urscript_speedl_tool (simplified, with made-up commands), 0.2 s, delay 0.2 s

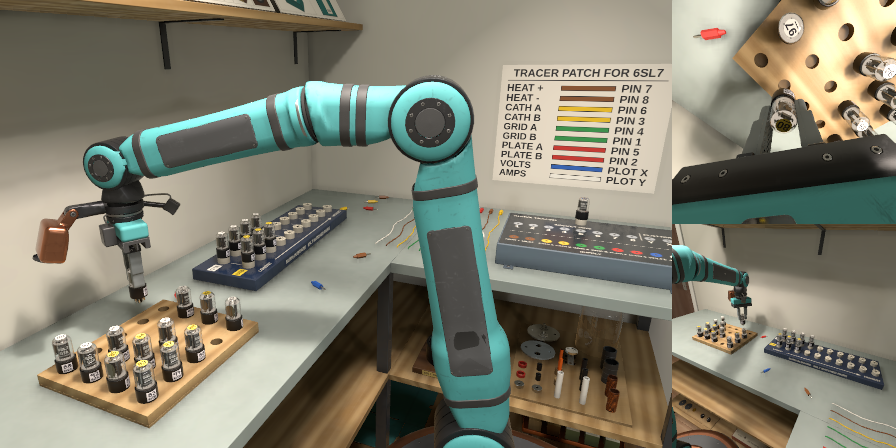R -391 396 852, 0 100 0, 59 0 -80, 28. Base. Camera 514, 0 33 95, 100 2 0

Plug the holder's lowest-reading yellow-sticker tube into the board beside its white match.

speedl(in_tool([0.200, -0.091, -0.035, 0.00, -0.01, 0.19]), a=5)
rq_move(254)
set_base([0.000, 0.000, 0.00])
